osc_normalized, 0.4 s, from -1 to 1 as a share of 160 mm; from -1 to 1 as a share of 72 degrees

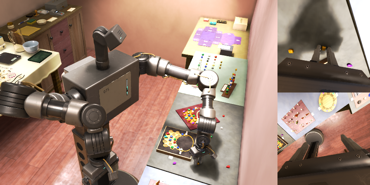R 446 -382 404, 0 0 -100, 0 -100 0, 110. L 532 219 17, 0 0 -100, -43 -90 0, 21. Camera 898 -715 1206, -52 61 -60, 75 66 0

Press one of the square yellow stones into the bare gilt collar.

[0.000, 0.000, 0.000, 0.000, 0.000, 0.000, -1.00, 0.000, 0.006, -0.007, 0.000, 0.000, 0.000, 0.99]
